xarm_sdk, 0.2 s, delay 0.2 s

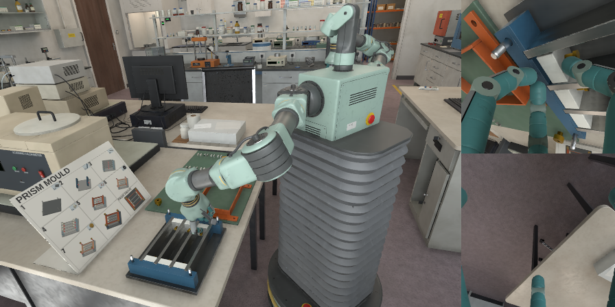R 284 -299 373, 0 0 -100, 72 70 0, 142, tips 0 -82 147, 71 41 147, -71 41 147. L 101 563 70, 29 -34 -90, -57 69 -45, 21, tips 0 35 146, 9 -5 147, -9 -5 147. Base. Camera -598 861 692, 76 -47 -44, -55 -84 -6
right.set_servo_cartesian([284.2, -299.2, 372.8, -179.9, 0.0, 134.3])
right.set_gripper_position(850)
right.move_thumb(0.0, -81.8, 146.7)
right.move_index(70.7, 40.8, 146.7)
right.move_middle(-70.7, 40.8, 146.7)
left.set_servo_cartesian([101.0, 562.9, 70.5, -153.5, 0.4, -140.2])
left.set_gripper_position(126)
left.move_thumb(0.0, 35.4, 146.3)
left.move_index(8.7, -5.2, 146.6)
left.move_middle(-8.5, -5.1, 146.6)
base.move(0.0, 0.0, 0.0)

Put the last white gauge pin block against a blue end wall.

right.set_servo_cartesian([284.2, -299.4, 372.7, -180.0, -0.1, 134.2])
left.set_servo_cartesian([100.4, 564.0, 70.9, -153.5, 0.3, -140.2])
left.set_gripper_position(127)
left.move_thumb(0.0, 35.1, 146.2)
left.move_index(8.5, -4.9, 146.4)
left.move_middle(-8.7, -5.1, 146.5)
